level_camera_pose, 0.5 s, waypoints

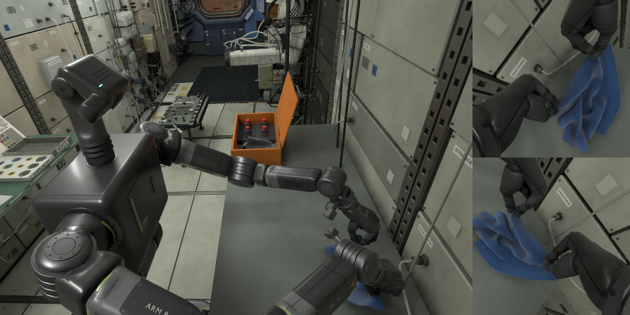R 305 702 414, 3 100 0, 93 -2 37, 0, tips 14 37 125, 23 42 122, 8 49 127, -10 43 56, -22 42 51. L 325 706 563, 2 100 0, -88 2 47, 1, tips 14 -33 125, 23 -48 125, 5 -50 126, -10 -43 56, -22 -42 51. Base. Camera 797, -4 55 84, 100 7 0
R576676354503600500593498537000t500500500i500500500m500500500r500500500l500500500 L581676391502600500412502547001t500500500i500500500m500500500r500500500l500500500 B500500500

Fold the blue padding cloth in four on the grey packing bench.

R570660354503600501593497536000t504525490i497495498m497487492r500499500 L574661392501600500411501546000t503473490i497511496m500513493l501501500
